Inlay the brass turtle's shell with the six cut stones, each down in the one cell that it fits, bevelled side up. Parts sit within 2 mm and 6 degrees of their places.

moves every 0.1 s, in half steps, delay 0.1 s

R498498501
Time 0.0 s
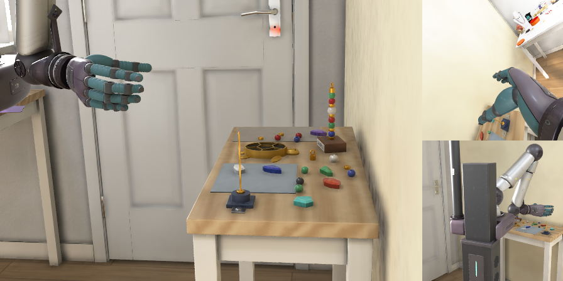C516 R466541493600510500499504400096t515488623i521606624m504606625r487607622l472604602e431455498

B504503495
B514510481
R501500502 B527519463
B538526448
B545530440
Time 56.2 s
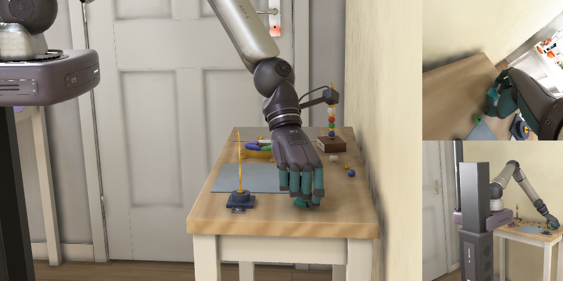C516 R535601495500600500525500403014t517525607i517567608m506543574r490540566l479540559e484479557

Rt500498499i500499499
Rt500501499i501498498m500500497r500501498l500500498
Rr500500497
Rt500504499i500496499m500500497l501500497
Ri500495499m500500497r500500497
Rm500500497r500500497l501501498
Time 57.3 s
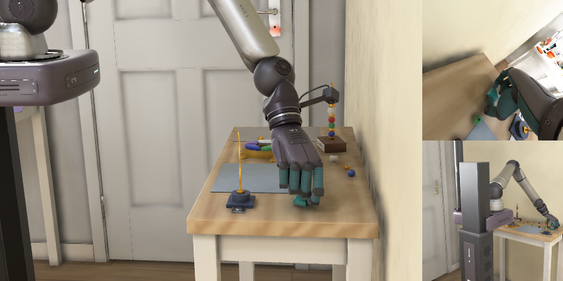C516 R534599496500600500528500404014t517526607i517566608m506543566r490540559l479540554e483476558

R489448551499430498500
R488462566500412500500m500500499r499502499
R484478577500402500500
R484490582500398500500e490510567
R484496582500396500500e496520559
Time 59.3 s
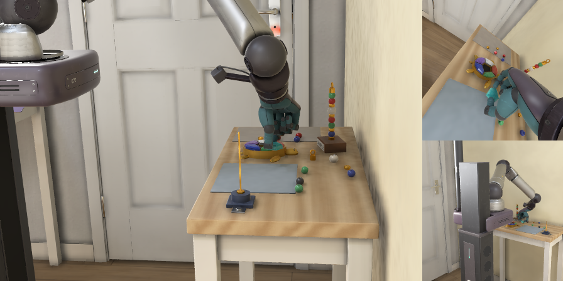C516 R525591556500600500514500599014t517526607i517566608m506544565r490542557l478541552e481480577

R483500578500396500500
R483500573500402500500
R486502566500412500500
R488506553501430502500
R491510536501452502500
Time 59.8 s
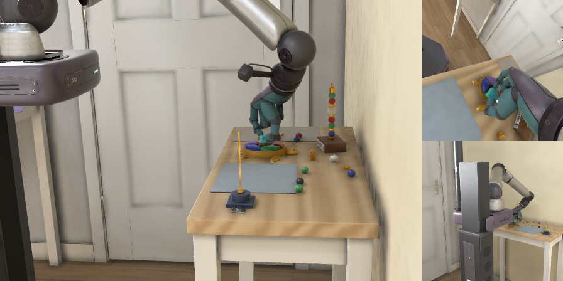C516 R522591571501600500449501586014t517526607i517566608m506544565r490542557l478541552e480486586

R495510518501472502500
R498508507
hold
R498502501
hold
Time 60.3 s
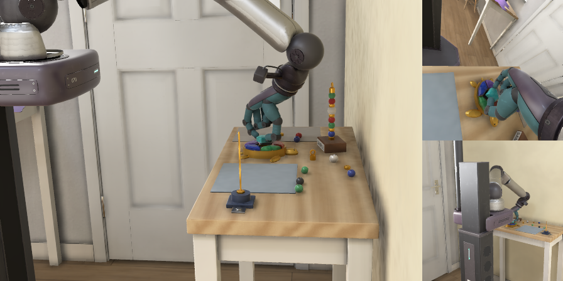C516 R521593575499600500435500576014t517526607i517566608m506544565r490542557l478541552e480489587

hold
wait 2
R499502498
R499504498
R499508498
R498510499
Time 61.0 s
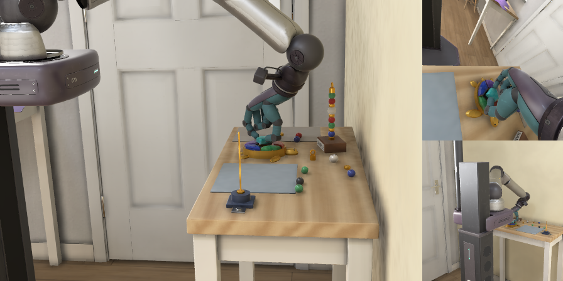C516 R521594575499600500435500576014t517526607i517566608m506544565r490542557l478541552e480489587

R498510499
R498510499
hold
Rt499502499i501496498
R498502499t499501500i500498500
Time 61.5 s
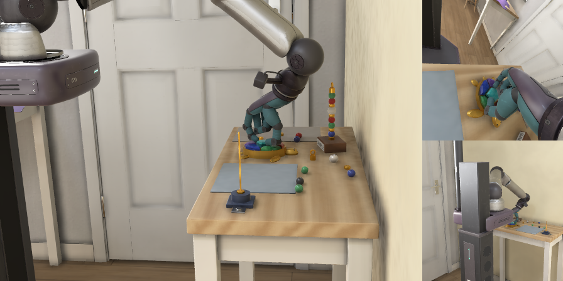C516 R521596575499600500435500576014t517526607i517566608m506544565r490542557l478541552e481490587

Rt500499500i500501500
R498496499t500497500i500504500
R498492499t500502499i500498499m500499510r500498509l500498507
Rt500505499i500495499m500499508r500498507l500498506
R498494501t501507498i501494498m500500502r500499502l500500502
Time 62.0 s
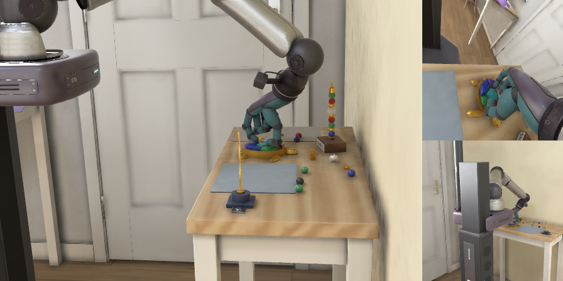C516 R521595575499600500435500576014t517525607i517567608m506543570r490541562l478539556e480490587

R498502499t500504499m500500497l501501497
R499508498t500502501i500499501m500501503r500500503l501500502
R499508498t500501501
Rt500498501i500501501
Rt500501499i500497499m500500499r500500499l500500499
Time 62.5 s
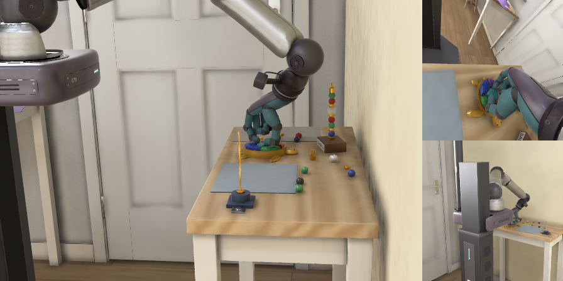C516 R521596575499600500435500576006t517531606i518562607m506544574r490540566l479539559e481491587

Rt500503499i500496499m500500497r500500497l500500497
hold
R498500499m500500497r500500497l501501497
R498496501501500498500t500499500i500501500l501500499
R498490501501502496500t499492503i498509502m500500501r500500501l501500501
R504476507503512489500t498485503i497517503l500500502
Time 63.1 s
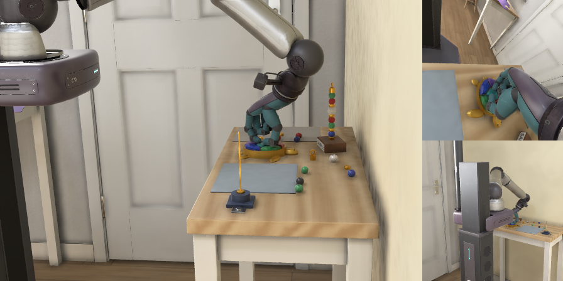C516 R521596575500600500435500576003t517533605i518559606m506544570r490540562l479539556e480490587

R509458518508526477500t498485503i497518502m500500502r500501503l500500502
R518442532515542465500m500500503r500500502l500500502
R525432543522556454500t500494500r500500502
R525428545526562453500l500500501
R524426539528556459500l500500501
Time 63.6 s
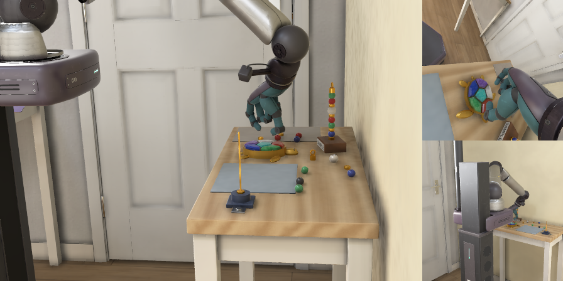C516 R525587581521598506456504590030t516516609i516579609m506544574r490540566l479539559e473474588

R516428529522544469500t500499500
R511434518517528479500
R505446509
R501462504505506495500
R500478500
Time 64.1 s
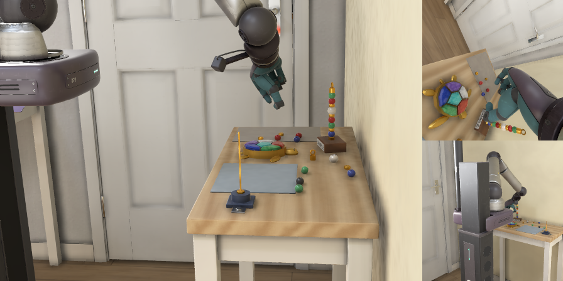C516 R529574586540591511479498598031t516515608i516579609m506544574r490540566l479539560e466462586

hold
hold
hold
hold
hold
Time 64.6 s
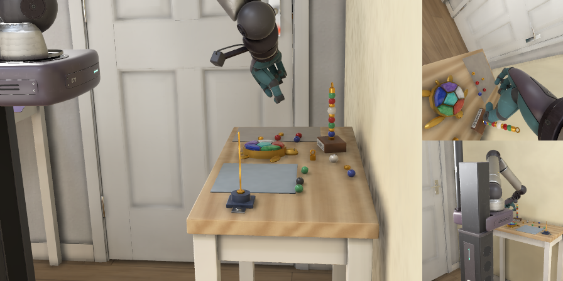C516 R529572586540591511480497598031t516515608i516579609m506544574r490540566l479539560e466461586

hold
hold
hold
hold
hold
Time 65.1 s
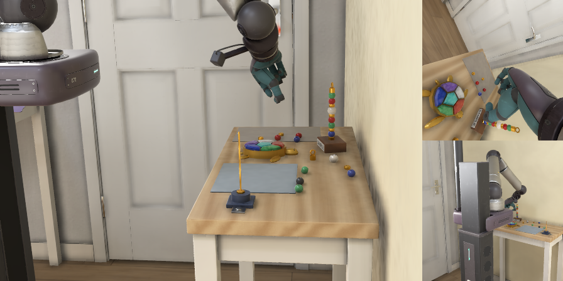C516 R529572586540591511480497598031t516515608i516579609m506544574r490540566l479539560e466461586

done
